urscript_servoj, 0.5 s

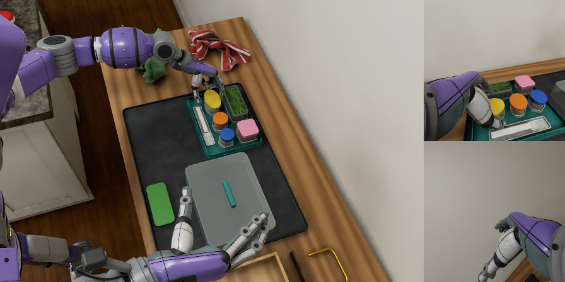R joints 68 68 -6 139 -128 67 -53, 461 -207 1378, 64 75 -13, 76 -64 7, 96, tips 15 -12 123, 21 106 124, 4 106 125, -13 107 122. L joints 73 53 -53 68 86 -44 15, 628 315 949, 6 -46 -88, -100 -9 -2, 40, tips 15 -9 124, 15 -84 126, 7 -44 74, -10 -40 66. Torso joints 479. Base. Camera 361 -395 1897, 20 49 -85, 95 -32 4
servoj([1.1814, 1.1941, -0.0988, 2.4269, -2.2357, 1.1740, -0.9277]) # right
rq_move(0) # right
set_thumb([0.015, -0.012, 0.123]) # right
set_index([0.021, 0.106, 0.124]) # right
set_middle([0.004, 0.106, 0.125]) # right
set_ring([-0.013, 0.107, 0.122]) # right
servoj([1.2672, 0.9191, -0.9210, 1.1928, 1.4927, -0.7713, 0.2678]) # left
rq_move(150) # left
set_thumb([0.015, -0.009, 0.124]) # left
set_index([0.015, -0.084, 0.126]) # left
set_middle([0.007, -0.044, 0.074]) # left
set_ring([-0.010, -0.040, 0.066]) # left
set_torso([0.479])
set_base([0.000, 0.000, 0.0000])

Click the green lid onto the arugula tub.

servoj([1.1798, 1.1945, -0.0987, 2.4272, -2.2367, 1.1739, -0.9273]) # right
servoj([1.3230, 0.9938, -1.0813, 1.8662, 0.8515, -1.0895, 0.9772]) # left
rq_move(136) # left
set_thumb([0.015, -0.006, 0.124]) # left
set_index([0.015, -0.088, 0.125]) # left
set_ring([-0.010, -0.040, 0.065]) # left
set_base([0.000, 0.000, -0.0001])
